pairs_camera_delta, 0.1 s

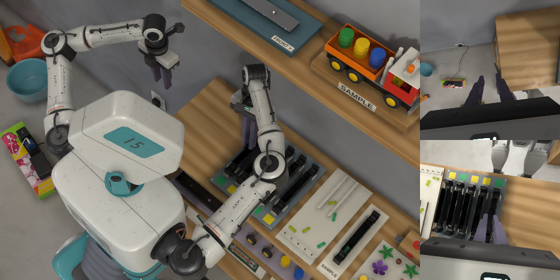R 120 8 1910, -3 74 67, -77 -44 46, 15. L -150 -187 1966, 3 50 86, 74 57 -36, 35. Base. Camera 1734, -2 -50 -86

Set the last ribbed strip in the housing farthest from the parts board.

R: position x=+1 y=+7 z=+11 rotation rx=-0.3 ry=-0.1 rz=+0.1 grip=-5 | L: position x=+0 y=+0 z=+0 | base forward=+0 left=+0 turn_left=+0.0
